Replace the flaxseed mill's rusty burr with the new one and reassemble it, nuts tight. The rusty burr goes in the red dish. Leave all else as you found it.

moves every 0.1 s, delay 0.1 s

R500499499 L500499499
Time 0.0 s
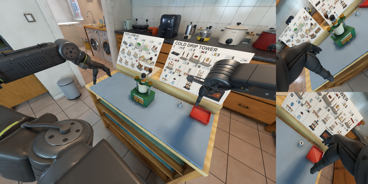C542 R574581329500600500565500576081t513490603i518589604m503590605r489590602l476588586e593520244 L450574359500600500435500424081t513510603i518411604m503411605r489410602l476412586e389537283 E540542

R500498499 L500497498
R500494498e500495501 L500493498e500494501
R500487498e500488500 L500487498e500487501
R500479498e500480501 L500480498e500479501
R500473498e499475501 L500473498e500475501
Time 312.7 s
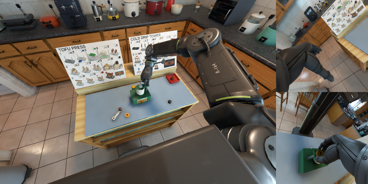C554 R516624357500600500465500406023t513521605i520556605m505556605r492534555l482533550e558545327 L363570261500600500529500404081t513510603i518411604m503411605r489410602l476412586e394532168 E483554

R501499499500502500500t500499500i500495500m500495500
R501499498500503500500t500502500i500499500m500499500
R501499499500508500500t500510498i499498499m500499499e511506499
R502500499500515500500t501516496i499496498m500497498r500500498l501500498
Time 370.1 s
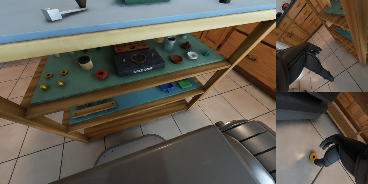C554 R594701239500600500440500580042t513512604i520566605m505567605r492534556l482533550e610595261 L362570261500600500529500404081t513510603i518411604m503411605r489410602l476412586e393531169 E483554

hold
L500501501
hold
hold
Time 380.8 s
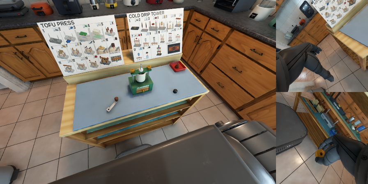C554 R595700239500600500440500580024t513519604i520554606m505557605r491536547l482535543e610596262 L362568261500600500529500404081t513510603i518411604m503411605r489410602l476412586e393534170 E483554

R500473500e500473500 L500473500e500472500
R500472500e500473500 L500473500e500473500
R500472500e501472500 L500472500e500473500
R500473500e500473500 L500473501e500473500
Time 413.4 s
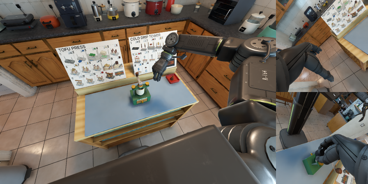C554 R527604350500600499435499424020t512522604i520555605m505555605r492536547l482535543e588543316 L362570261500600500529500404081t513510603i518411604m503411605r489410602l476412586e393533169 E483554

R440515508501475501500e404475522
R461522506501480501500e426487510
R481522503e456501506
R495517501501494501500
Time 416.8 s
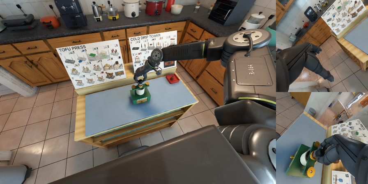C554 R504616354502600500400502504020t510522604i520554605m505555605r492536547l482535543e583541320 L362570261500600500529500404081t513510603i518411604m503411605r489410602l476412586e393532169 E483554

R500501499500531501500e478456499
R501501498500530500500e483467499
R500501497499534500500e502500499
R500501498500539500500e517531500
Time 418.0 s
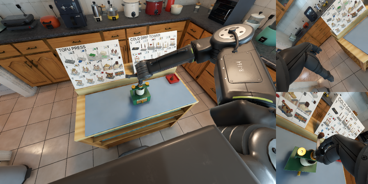C554 R503616354499600499514501599020t512523604i520555605m505556605r492536547l482535543e569539324 L362570261500600500529500404081t513510603i518411604m503411605r489410602l476412586e393532169 E483554

R500500499500571498500e417467496
R500500499500571498500e424476491
R500500499500568499500e434485489
R500500499501549499500
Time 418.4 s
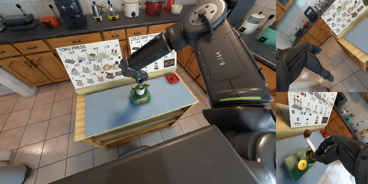C554 R504616354500600499581501558020t514523604i521556605m505555605r492536547l482535543e543527324 L363570261500600500529500404081t513510603i518411604m503411605r489410602l476412586e394532169 E483554

Rt501513496i498491497m500494498e475498495
R500500499500509500500
hold
hold
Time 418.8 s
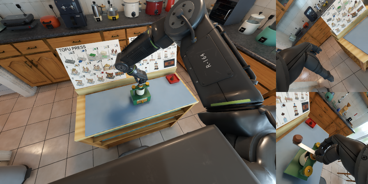C554 R504616354500600500598500519020t513523604i520556605m505555605r492536547l482535543e533526322 L363570261500600500529500404081t513510603i518411604m503411605r489410602l476412586e394532169 E483554

hold
R500501499500499500500t501506499i499495499m500497499
R500501499500497500500t500499500i500499500m500499500
R500500499500491500500i500501500m500501500
R500500499500481500500t500498500i500501500m500501500
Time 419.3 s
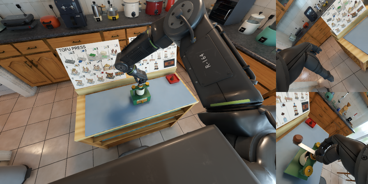C554 R504616354500600500598500520021t513523604i520557605m505556605r492536547l482535543e532526322 L363570261500600500529500404081t513510603i518411604m503411605r489410602l476412586e394532169 E483554

R501500500500464500500t500498500i500502500m500502500
R501500500500448500500t500497500i500502500m500502500e524487499
R501500500499437500500t500495500i500505500m500506500r500500502l500499503
R501500498499432501500t500495500i500503500m501505499r500499503e554499504
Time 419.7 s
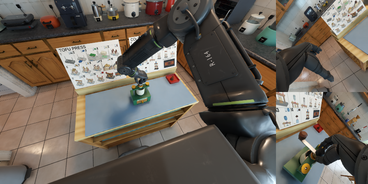C554 R504616354501600500586499551026t513521604i520560605m504559606r492536547l482535543e536522322 L363570261500600500529500404081t513510603i518411604m503411605r489410602l476412586e394532169 E483554

R501499498499431501500r500498506l501499505e573515507
R501499498500430501500m501501500e588532506
R501499499500431502500r500500503l500500502e592543499
R502499500501431502500r500500502l500500501e588546490
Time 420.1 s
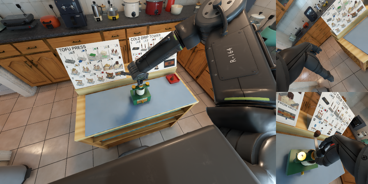C554 R503616353501600498523501597035t513516604i520563605m505564605r492534552l482534547e556525323 L363570261500600500529500404081t513510603i518411604m503411605r489410602l476412586e394532169 E483554

R503499500501431502500r500500502l500500501e576547484
R504499500501432501500e559534482
R504499500501438501500l500500501
R503499501501445502500r500500501
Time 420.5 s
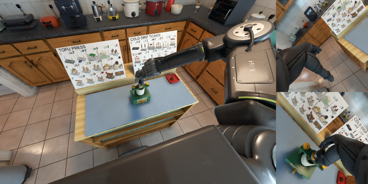C554 R503616353502600498447502585035t513516604i520563605m506564605r492534555l482534549e581539319 L362570261500600500529500404081t513510603i518411604m503411605r489410602l476412586e393532169 E483554

R501498502500451502500e506501497
R500498503500453502500e507521499
R500498502500453502500l501499501e508540500
R501499500499449502500
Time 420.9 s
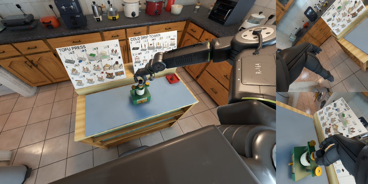C554 R503616353502600500408502538035t513516604i520563605m506564605r492534556l482534549e586540318 L362570261500600500529500404081t513510603i518411604m503411605r489410602l476412586e394532169 E483554

R502499499499443502500
R501498499499436502500
R500499499499432501500e456515519
R499499499499433501500e446506521
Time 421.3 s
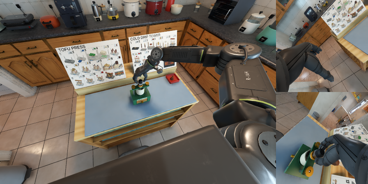C554 R503616354501600500403501477035t513516604i520563605m506564605r492534556l482533550e583552320 L362569261500600500529500404081t513510603i518411604m503411605r489410602l476412586e393532169 E483554

R499499498499441501500e448494517
R499499497499450500500e445478515 Le499501501
R500499497500457500500e438455511
R502498500501469499500e446455506
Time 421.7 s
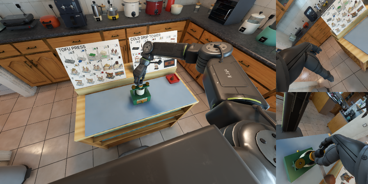C554 R503616353499600499441499419035t513516604i520563605m506564605r492534556l482533550e567552326 L363570261500600500529500404081t513510603i518411604m503411605r489410602l476412586e394532168 E483554

R503497503
hold
hold
hold
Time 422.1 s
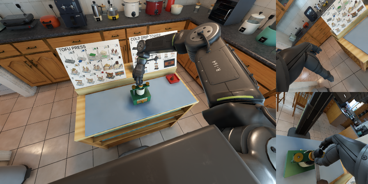C554 R503616353500600499465499406035t513515604i520563605m506563605r492534556l482533550e554541327 L363570261500600500529500404081t513510603i518411604m503411605r489410602l476412586e394532169 E483554

hold
hold
R502500499t499501500i499498500m500498500
Rt499504500i499495500m500495500
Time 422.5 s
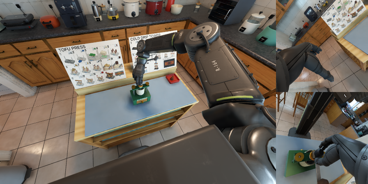C554 R503616353500600500465500406035t513515604i520563605m506563605r492534556l482533550e553541327 L362570261500600500529500404081t513510603i518411604m503411605r489410602l476412586e394532168 E483554

R503500499500501500500t500504500m500495500
R502499499500502500500t500504500i500495500m500495500e505505500
Rt500503500i500495500m500495500
R501499499500503500500t500503500i500495500m500495500
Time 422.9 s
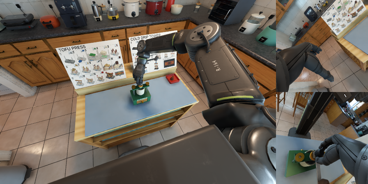C554 R504616353500600500464500407026t513519604i519558605m506558605r492534556l482533550e554541327 L363570261500600500529500404081t513510603i518411604m503411605r489410602l476412586e394532168 E483554

R501500499500507500500t500499500i500497500m500495500e510506499
R501500499500515500500t500502500m500498499
R502501499500533500500t501508498i500496498m499497498r500500498l500500499e537510495
R502501499500550500500t501512497i499495498m499497498l500500498e554514490
